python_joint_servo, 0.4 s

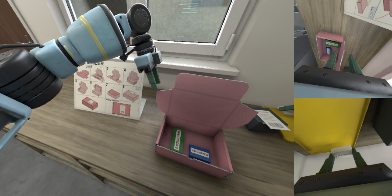R joints 116 65 -80 37 100 -54 -23, 622 -739 68, 58 -11 -81, 18 98 0, 54. L joints 137 8 -79 60 111 -94 -52, 582 -22 238, -11 -33 -94, 95 -32 0, 36. Torso joints 292. Base. Camera 234 3 443, 78 3 -63, 3 -100 0
right.servo_j([2.018, 1.142, -1.397, 0.640, 1.741, -0.948, -0.405])
right.gripper.move(0.054)
left.servo_j([2.384, 0.132, -1.385, 1.043, 1.936, -1.646, -0.900])
left.gripper.move(0.036)
torso.move(0.292)
base.move(0.000, 0.000, 0.000)

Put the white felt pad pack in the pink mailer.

right.servo_j([2.198, 1.294, -1.532, 0.969, 1.626, -1.064, -0.149])
right.gripper.move(0.053)
left.servo_j([2.386, 0.131, -1.384, 1.041, 1.936, -1.647, -0.900])
torso.move(0.291)
